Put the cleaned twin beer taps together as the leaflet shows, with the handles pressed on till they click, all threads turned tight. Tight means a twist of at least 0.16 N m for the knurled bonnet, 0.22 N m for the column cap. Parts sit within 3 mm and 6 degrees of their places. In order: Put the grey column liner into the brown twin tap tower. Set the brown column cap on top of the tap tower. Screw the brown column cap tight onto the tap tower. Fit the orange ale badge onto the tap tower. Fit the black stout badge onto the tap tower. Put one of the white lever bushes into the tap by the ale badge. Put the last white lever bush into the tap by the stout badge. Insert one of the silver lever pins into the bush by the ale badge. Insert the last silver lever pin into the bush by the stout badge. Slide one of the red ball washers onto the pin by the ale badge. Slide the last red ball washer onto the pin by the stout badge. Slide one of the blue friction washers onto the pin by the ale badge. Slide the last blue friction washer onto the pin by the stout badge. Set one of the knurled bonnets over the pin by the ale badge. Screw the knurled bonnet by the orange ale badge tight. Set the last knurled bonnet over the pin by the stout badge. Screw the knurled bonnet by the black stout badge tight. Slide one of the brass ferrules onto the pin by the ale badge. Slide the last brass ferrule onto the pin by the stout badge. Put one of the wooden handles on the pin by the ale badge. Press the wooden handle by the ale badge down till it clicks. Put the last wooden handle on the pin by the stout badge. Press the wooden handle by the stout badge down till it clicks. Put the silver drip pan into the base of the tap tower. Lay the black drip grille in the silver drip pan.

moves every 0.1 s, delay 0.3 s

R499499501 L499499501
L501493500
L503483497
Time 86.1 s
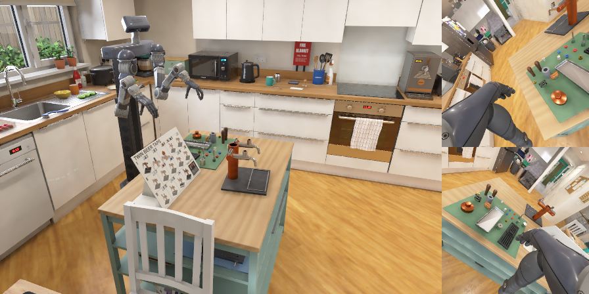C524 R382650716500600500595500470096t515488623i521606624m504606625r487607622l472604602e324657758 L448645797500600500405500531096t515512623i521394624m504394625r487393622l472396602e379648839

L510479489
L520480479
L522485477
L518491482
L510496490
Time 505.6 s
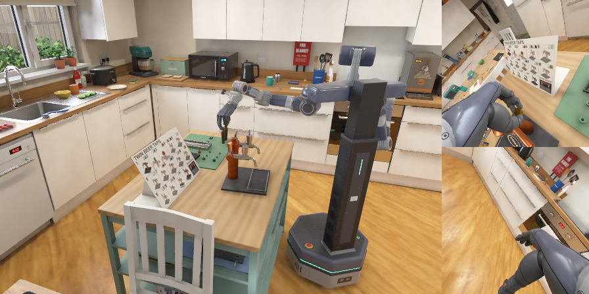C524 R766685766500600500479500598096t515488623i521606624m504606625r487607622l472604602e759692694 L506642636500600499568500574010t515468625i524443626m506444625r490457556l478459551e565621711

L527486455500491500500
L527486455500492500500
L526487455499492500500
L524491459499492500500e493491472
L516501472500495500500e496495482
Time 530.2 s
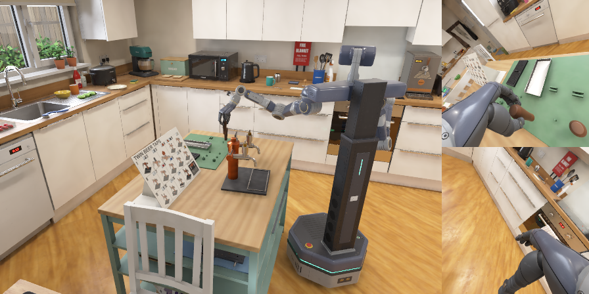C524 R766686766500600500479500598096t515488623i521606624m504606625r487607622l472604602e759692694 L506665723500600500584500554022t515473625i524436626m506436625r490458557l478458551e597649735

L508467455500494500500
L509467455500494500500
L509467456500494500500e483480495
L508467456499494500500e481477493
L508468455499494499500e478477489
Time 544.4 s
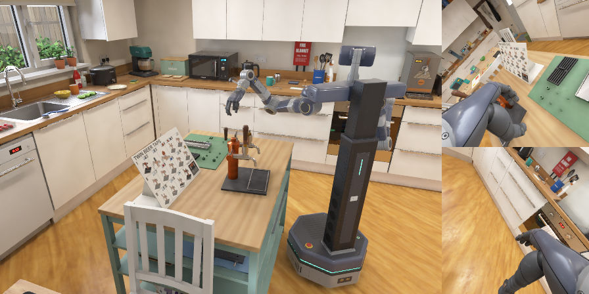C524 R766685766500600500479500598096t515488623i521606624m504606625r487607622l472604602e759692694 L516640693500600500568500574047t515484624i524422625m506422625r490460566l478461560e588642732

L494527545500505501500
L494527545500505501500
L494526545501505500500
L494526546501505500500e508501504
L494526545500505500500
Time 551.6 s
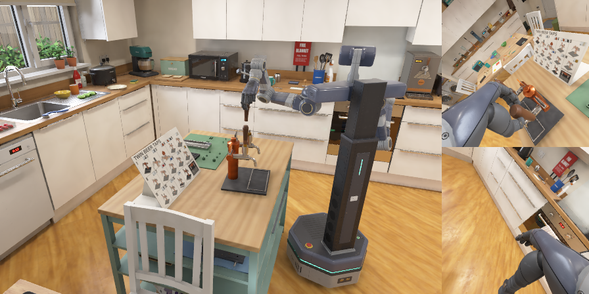C524 R766686766500600500479500598096t515488623i521606624m504606625r487607622l472604602e759692694 L536613642500600500541500591023t516473624i523435625m507436626r490457556l478458551e568614716

L502508493
L501503499500499500500
hold
hold
L501499498
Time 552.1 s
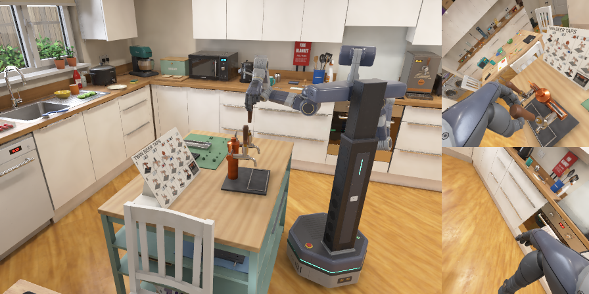C524 R766686766500600500479500598096t515488623i521606624m504606625r487607622l472604602e759692694 L538613633500600500537500593022t516473624i523435625m506436625r490457556l478458551e565612711

hold
hold
L501499499
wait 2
L501506498
L501512499499501499500
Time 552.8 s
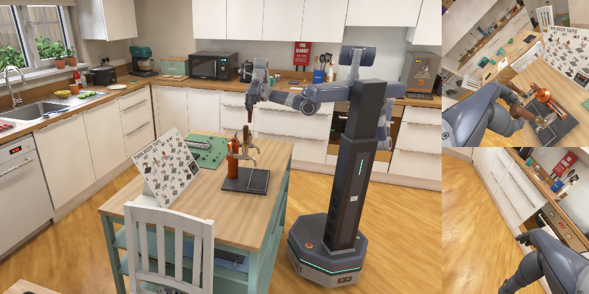C524 R766686766500600500479500598096t515488623i521606624m504606625r487607622l472604602e759692694 L539612633500600500537500593022t516473624i523435625m506436625r490457556l478458551e565612711

L501514499
L501515499t500484496
L501515499
L501513499
L501511499
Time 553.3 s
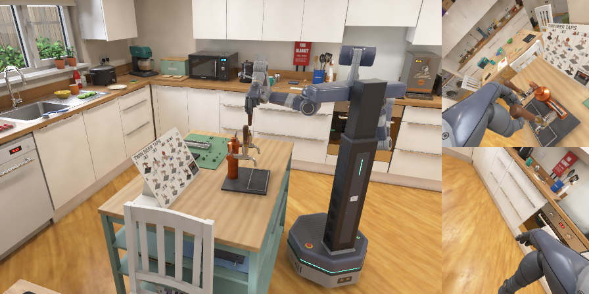C524 R766686766500600500479500598096t515488623i521606624m504606625r487607622l472604602e759692694 L539619632501600499538501593022t516473624i523435625m506436625r490457556l478458551e566617712

L501508499
L501504499
hold
hold
hold
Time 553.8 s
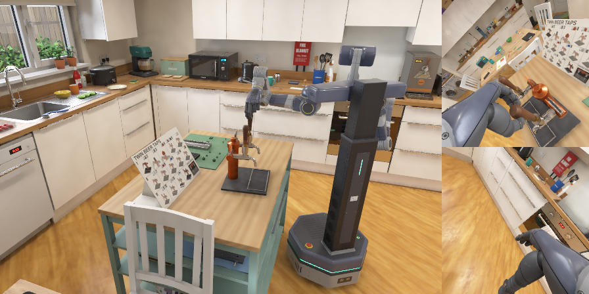C524 R766685766500600500479500598096t515488623i521606624m504606625r487607622l472604602e759692694 L539624632501600499538501593022t515473624i523436625m506436625r490457556l478458551e566621713

L501504499
L501508498
L501507498
L501505499
hold
hold
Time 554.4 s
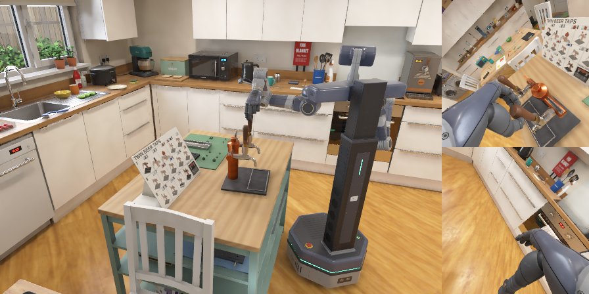C524 R766685766500600500479500598096t515488623i521606624m504606625r487607622l472604602e759692694 L539626632501600499538501593022t515473624i523436625m506436625r490457556l478458551e566623713

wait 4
L500500499
hold
hold
L501500499
Lt500488497i500505499m500508497
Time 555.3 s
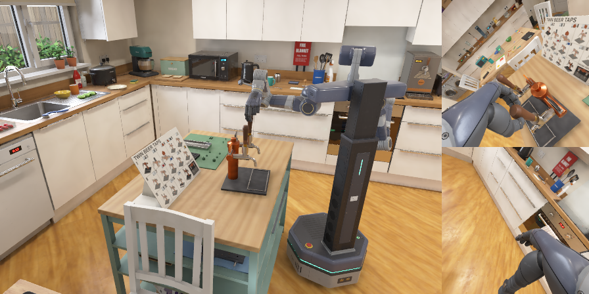C524 R766686766500600500479500598096t515488623i521606624m504606625r487607622l472604602e759692694 L539627632501600499538501593022t515473624i523436625m506436625r490457556l478458551e567623714

Lt500496499i500502500m500503499
Lt500501500i500499500m500499500
Lt500502500i499498500m500498500
Lt500503500i500496500m500496500
Lt500504500i500495500m500496500
Lt500505500i500494500m500492500r500500503l500502504
Lt500503500m500494500r500501504l500501503
L501500499r500502507l501502506
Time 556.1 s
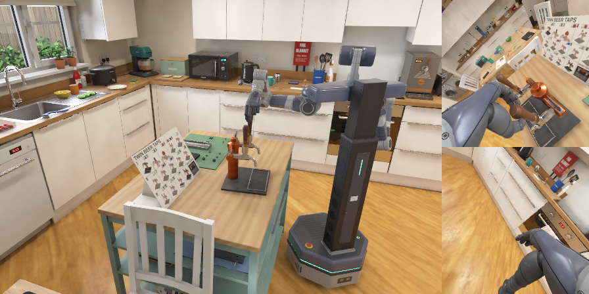C524 R766685766500600500479500598096t515488623i521606624m504606625r487607622l472604602e759692694 L539627632501600499538501593030t515477624i524432625m506433626r490457556l478458551e567624714

Lr500501504l501500503
Lr500500504l500500503
Lr500500502l500500502
L500498499r500500502
L500491499r500500502
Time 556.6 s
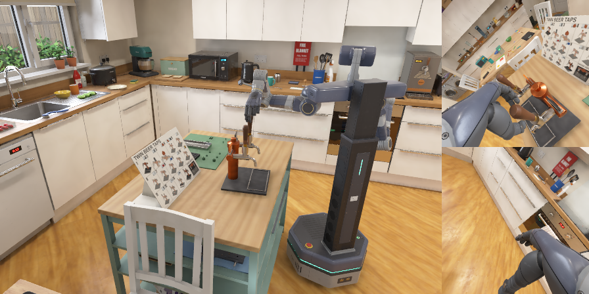C524 R766685766500600500479500598096t515488623i521606624m504606625r487607622l472604602e759692694 L539627632501600499538501593038t515480624i523427625m506427626r490459563l478460557e567624714

L501484498r500500502l501500501
L501482498501500501500
L500484498r500501501
L500490498l500501501
hold
hold
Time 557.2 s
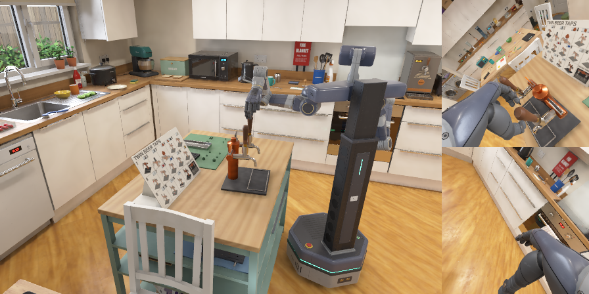C524 R766685766500600500479500598096t515488623i521606624m504606625r487607622l472604602e759692694 L539621632500600500538500593038t515480624i523427625m506427626r490459566l479460559e565618712

hold
L501500499501499500500t500491500i500508500m500509500
L501500498t500488500i500511500m500513500
Lt500488500i500511500m500513500
Lt500490500i500507500m500506499
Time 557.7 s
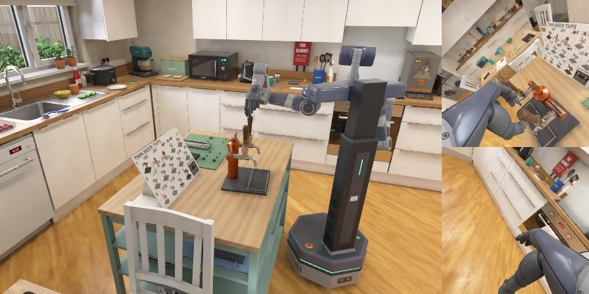C524 R766686766500600500479500598096t515488623i521606624m504606625r487607622l472604602e759692694 L538620632500600500537500593036t515479624i523429625m506428626r490460566l479461560e565618711

Lt500497500i500505500m500505499
Lt500496500i500504500m500503500
Lt500497498i500502499m500503499
L500500499t501487496i499506498m500506498r500500497l501499498
L500503499t500497499i500501499m500502499r500500499l501500500
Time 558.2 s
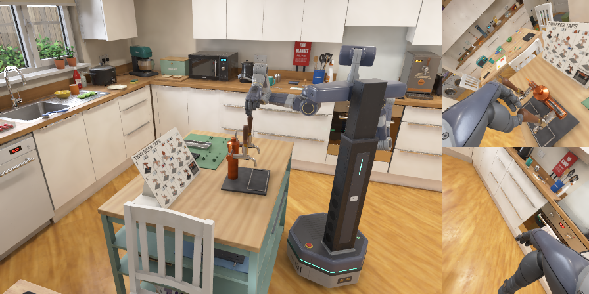C524 R766685766500600500479500598096t515488623i521606624m504606625r487607622l472604602e759692694 L538620632500600500537500593009t515466625i523441625m506442625r490460566l479461560e565617711

L501505499t500492498i500504499m500504499r500500498l500499498
L501506499t501489496i499506498m500505498r500500497l500500497e502501503
L501508499l501500497
L500510500t500498499i499503499m500501499r500500497l501499498
L500513500t500502501i500501500m500499501r500500497l501499498
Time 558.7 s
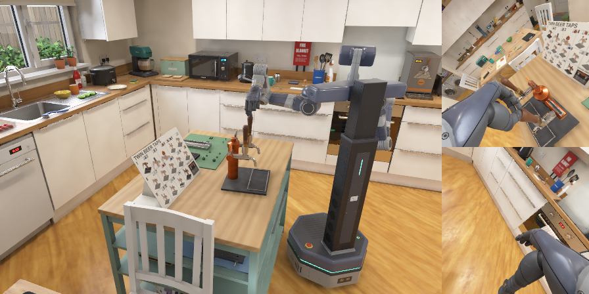C524 R766685766500600500479500598096t515488623i521606624m504606625r487607622l472604602e759692694 L538621632500600500537500593000t516456621i523445624m506447623r490460564l479460558e565618712

L499515499t500504502m500498501l500500498
L498516499m500499501r500500497l500500498
L498517500t500503502r500499497l500500498
Ll500499498
Li499503499m500500501l500499498
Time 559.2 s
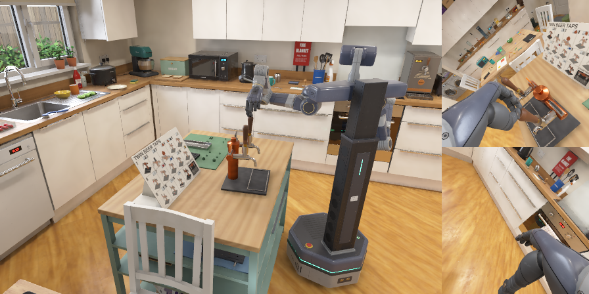C524 R767686766500600500479500598096t515488623i521606624m504606625r487607622l472604602e759692694 L539621632498600499537502593000t516453620i524444625m506447622r490460559l479460554e566619712

Lt500503502r500499499
L498516499
L498511499t499509503i500498500m500495502r500500501l500500501
L498504499t499520504i501489501m500486503r499499504l501501505
L498499499t499527505i501485501m500482503r500501505l500501504
L500495499t499527503i500485500m500481502l500502506
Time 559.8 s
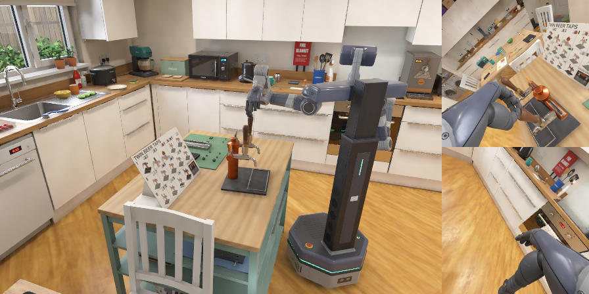C524 R767686766500600500479500598096t515488623i521606624m504606625r487607622l472604602e759692694 L539621632498600499537501593000t516452620i523444625m506447622r490459557l478459551e566619712

L501495500t499521502m500490501r500502504l500501504
L502498499t500508500m500496500l501501503
L501508499t500501500r500500502l501500502
L501516499t500497500r500500502
L500519500
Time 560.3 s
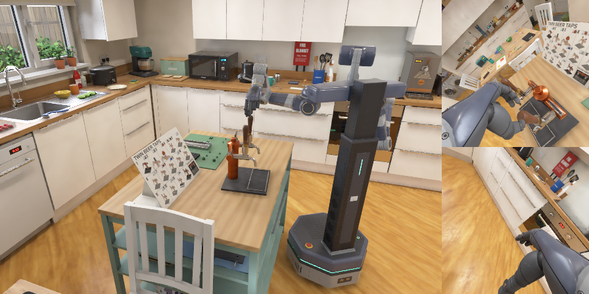C524 R766685766500600500479500598096t515488623i521606624m504606625r487607622l472604602e759692694 L538620632500600500537500593041t515483624i524427625m506426625r490460563l478461558e565617712

L500517500
L501510499
hold
hold
hold
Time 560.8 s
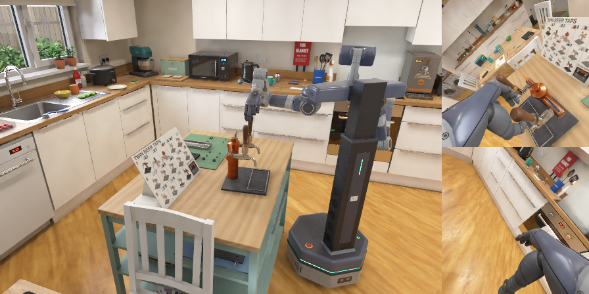C524 R766685766500600500479500598096t515488623i521606624m504606625r487607622l472604602e759692694 L538628632500600500537500593040t515481624i524426625m506426625r490460566l479461560e566623713

Lt500491500i500507500m500508500
Lt500498500i500500501m500501500r500499500
L501500500t500496499i500501500m500502499r500499499l500500498
Lt500495500i500505500m500505500r500500501l500500499
L501500499t500496500i500506500m500505500r500500501
Lt500497500l500500501
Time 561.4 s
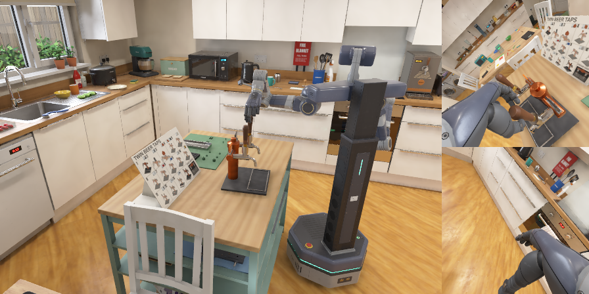C524 R766685766500600500479500598096t515488623i521606624m504606625r487607622l472604602e759692694 L538628632500600500537500593032t515476625i524429626m506430625r490460566l479461560e566623714

L501496499t500500499i500502500
L501493499t500496499m500502499r500500499l500500499
L500490498r500500497l500499498
L501488498
L501486499r500500497l500499498
